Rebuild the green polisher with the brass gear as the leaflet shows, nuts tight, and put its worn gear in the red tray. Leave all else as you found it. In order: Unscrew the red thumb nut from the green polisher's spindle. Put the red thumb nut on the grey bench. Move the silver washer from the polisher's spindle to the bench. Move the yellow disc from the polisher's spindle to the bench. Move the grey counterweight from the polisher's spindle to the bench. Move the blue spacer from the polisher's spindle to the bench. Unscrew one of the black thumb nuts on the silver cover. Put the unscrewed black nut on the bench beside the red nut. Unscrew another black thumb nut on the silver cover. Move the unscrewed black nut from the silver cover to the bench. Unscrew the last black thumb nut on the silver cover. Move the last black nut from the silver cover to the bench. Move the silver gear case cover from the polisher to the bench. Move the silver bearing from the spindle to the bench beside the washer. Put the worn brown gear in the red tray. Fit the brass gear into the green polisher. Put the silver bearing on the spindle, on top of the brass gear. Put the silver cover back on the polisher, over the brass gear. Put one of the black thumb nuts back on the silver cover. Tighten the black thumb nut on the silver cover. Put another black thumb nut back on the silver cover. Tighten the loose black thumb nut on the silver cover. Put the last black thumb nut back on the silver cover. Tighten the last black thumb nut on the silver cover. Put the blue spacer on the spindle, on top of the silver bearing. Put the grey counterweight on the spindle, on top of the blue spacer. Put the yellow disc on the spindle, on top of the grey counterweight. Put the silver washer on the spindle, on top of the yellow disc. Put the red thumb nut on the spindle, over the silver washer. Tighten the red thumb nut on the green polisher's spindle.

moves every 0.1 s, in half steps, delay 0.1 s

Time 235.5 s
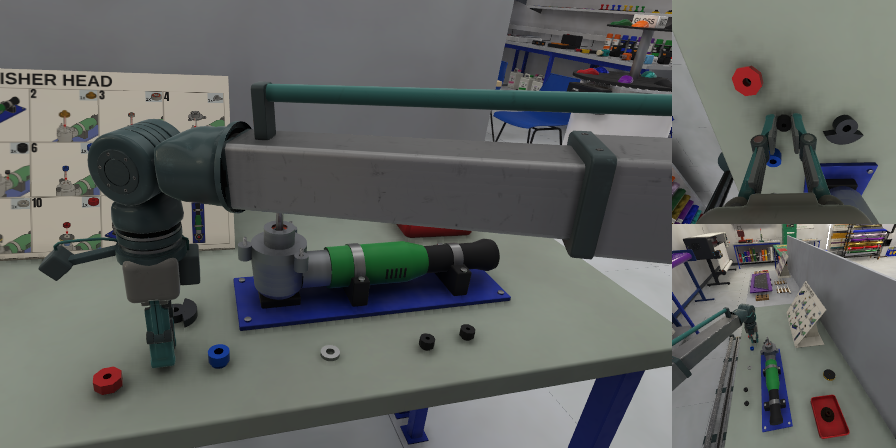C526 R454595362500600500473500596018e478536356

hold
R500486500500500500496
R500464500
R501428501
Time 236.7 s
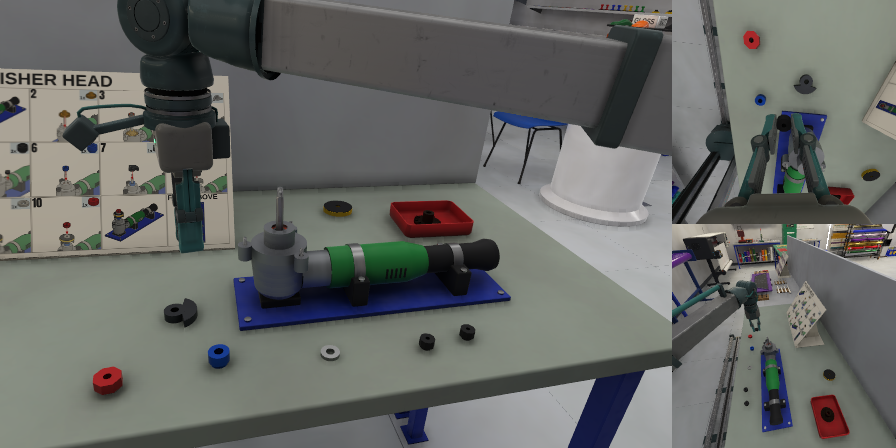C526 R462561375500600500458500591018e484507366

R566502603500462500500
R550524577501470499500
R530538549
R514540523
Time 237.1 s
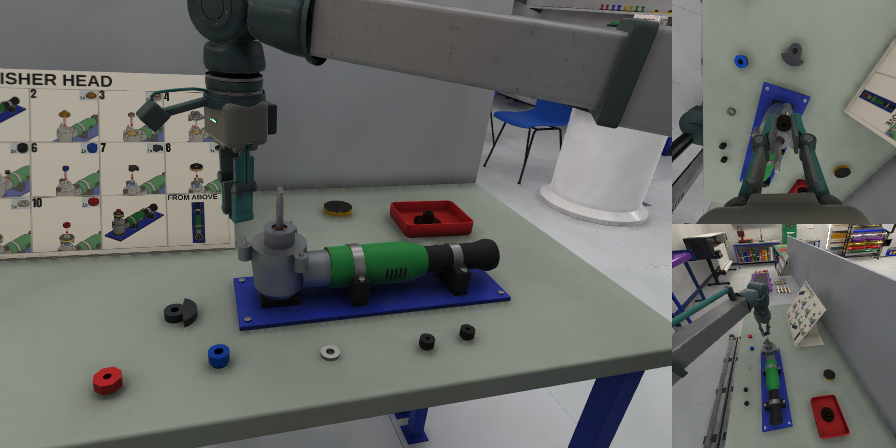C526 R472562391500600500440500580018e495506382

R504536507500496500500
R501524501
hold
hold
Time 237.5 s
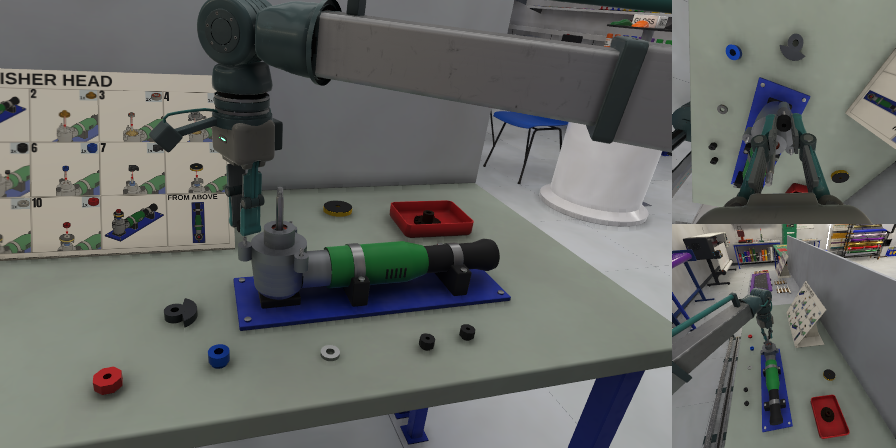C526 R473566392500600500438500579018e496510383

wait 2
R500508500
R500516500
R500520500
R500520500
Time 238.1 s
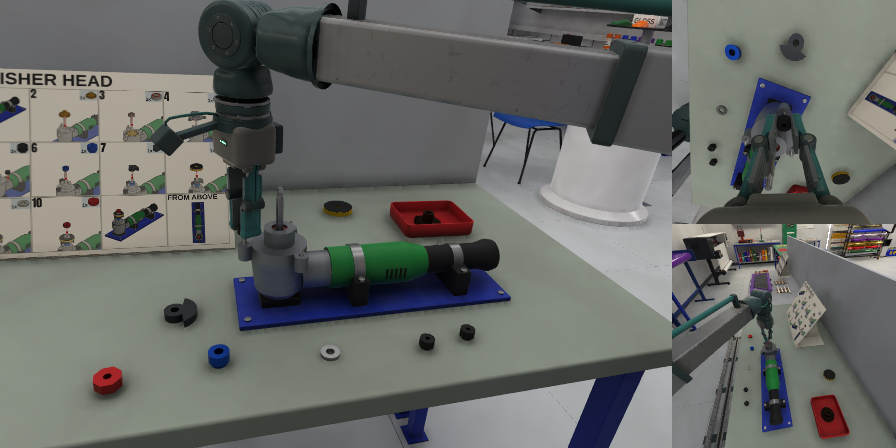C526 R473568392500600500438500579018e496512383

R500514500
hold
hold
R500504500500548500500
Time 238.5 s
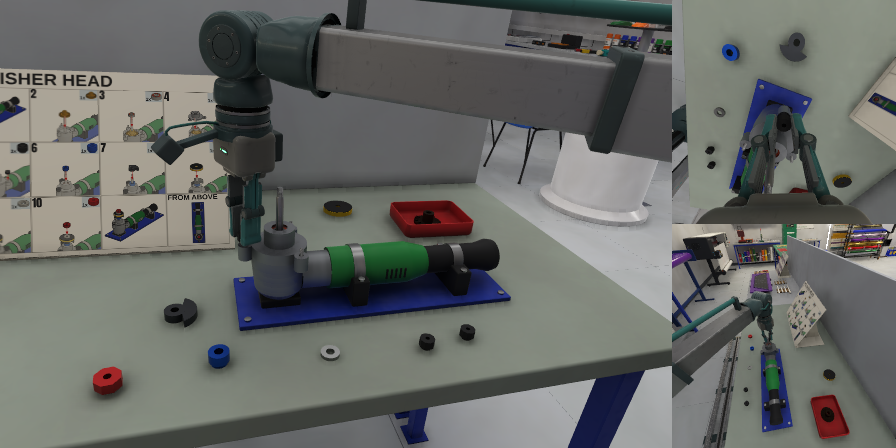C526 R473570392500600500438500579018e496514383

R500504500500596500500
R500504500500636500500
R500504500500650500500
R500504500499654499500
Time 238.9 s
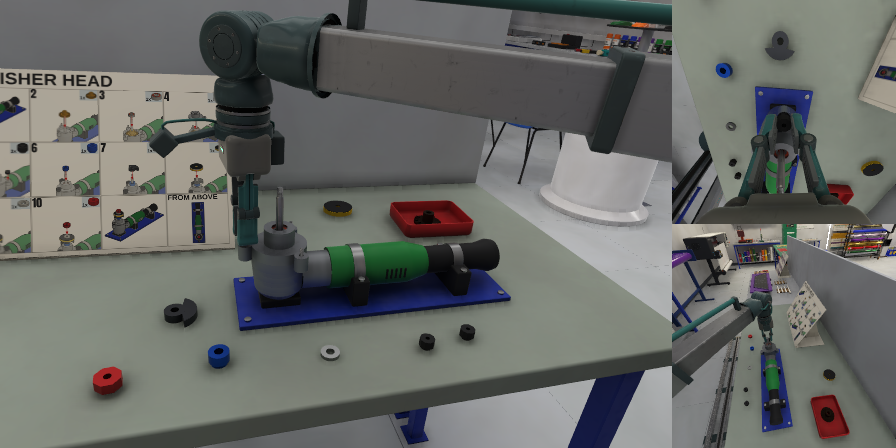C526 R473570392499600500482500598018e496514383

R500504500499656499500
R500504500499658499500
R500504500500658500500
R500504500500658500500
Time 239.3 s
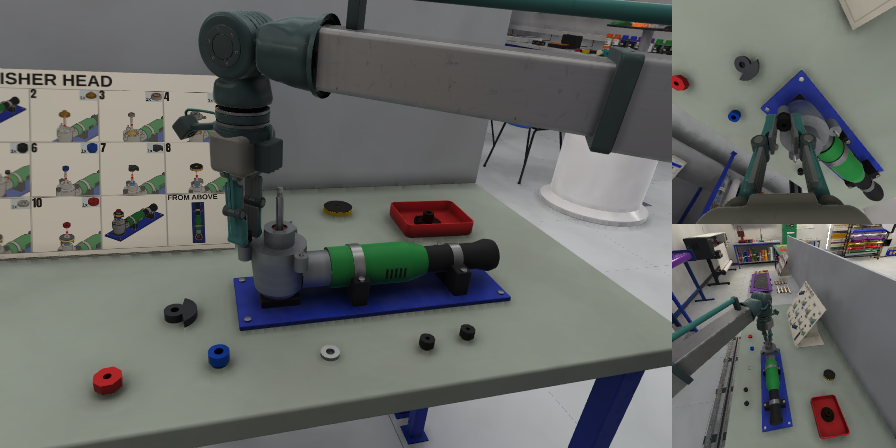C526 R473570392500600500553500585018e496514383

R500504500500656500500
R499504501500656500500
R500504500500656500500
R501504501500658500500
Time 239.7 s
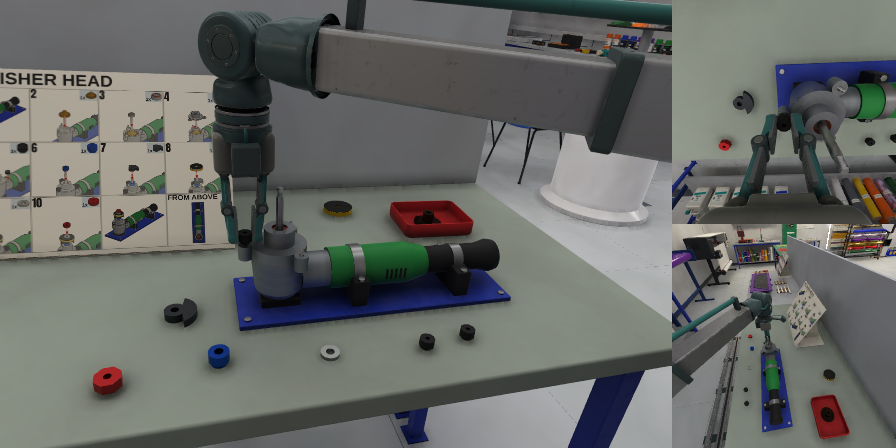C526 R473570392500600500599500516018e496514382

R501504501500658500500
R501504501500658500500
R501504501500658500500
R501504501500658500500
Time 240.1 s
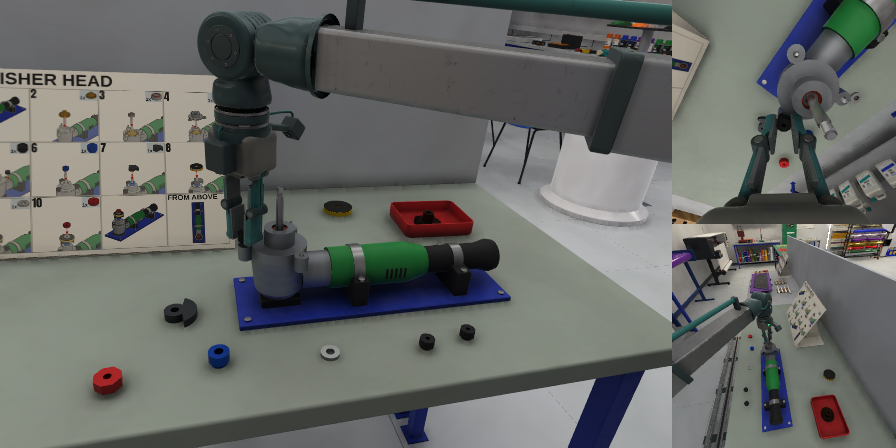C526 R473570392500600500577500436018e496514382

R501504501500650500500
R501504501500614500500
R501504501500572500510
R501504501500536500505
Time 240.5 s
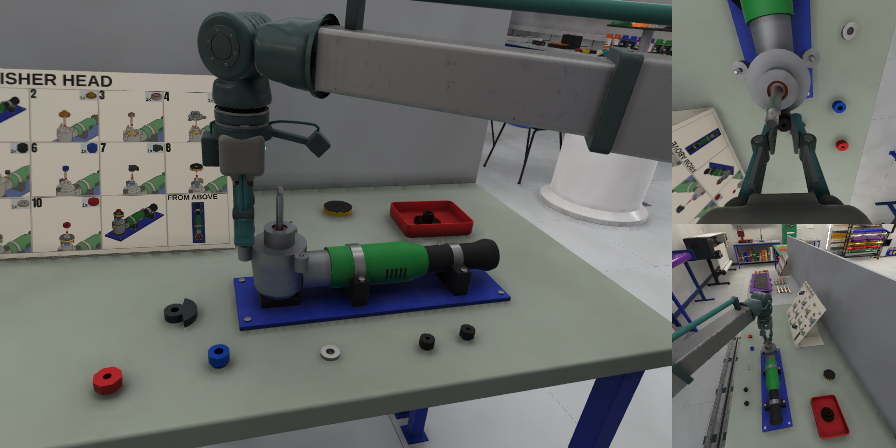C526 R473570392500600500508500400018e496514383

hold
hold
hold
hold
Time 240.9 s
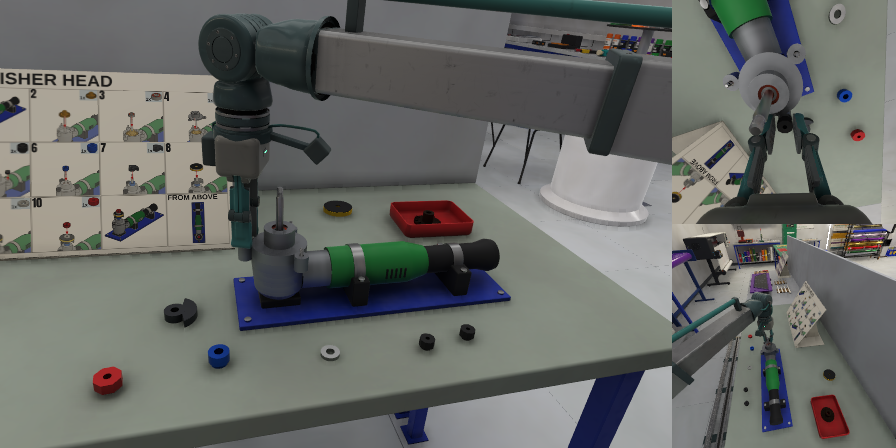C526 R473571392500600500492500400023e496514383

hold
R499486499500450500500
R499474499500400500500
R500466497500358500500
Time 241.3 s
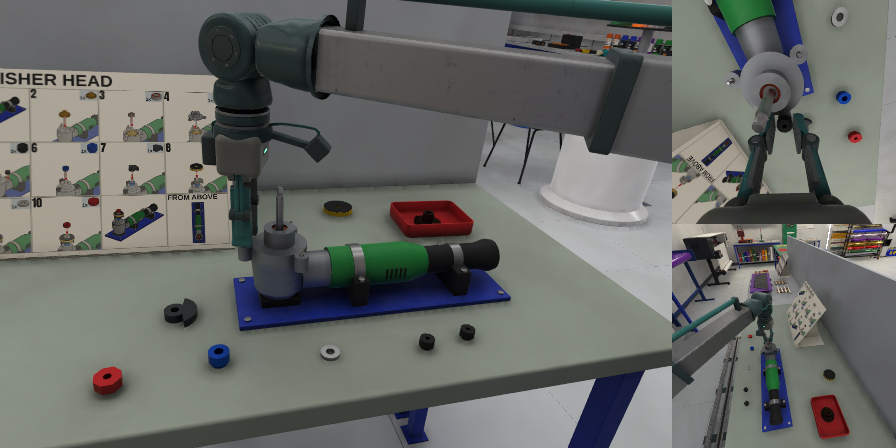C526 R473570392500600500503500400023e496514383

R501468499500344500500
R500480500500342500500
R500488500500342500500
R500496500500344500500
